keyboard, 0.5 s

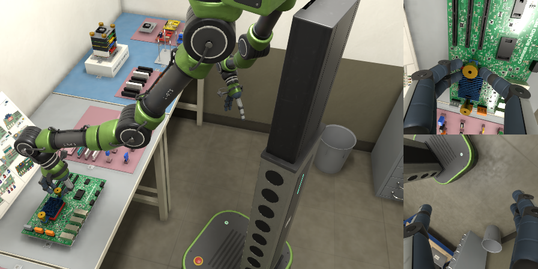R 191 1200 1394, 11 95 -30, -43 31 85, 126, tips 0 -75 146, 12 74 147, -12 74 147. L -480 1058 800, -18 98 4, 96 18 -22, 26, tips 0 22 145, 12 -21 147, -12 -21 146. Base. Camera 2000, 1 70 72, 100 -2 0

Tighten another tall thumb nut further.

L> a1 w2 q54 z5 index 0 1 0
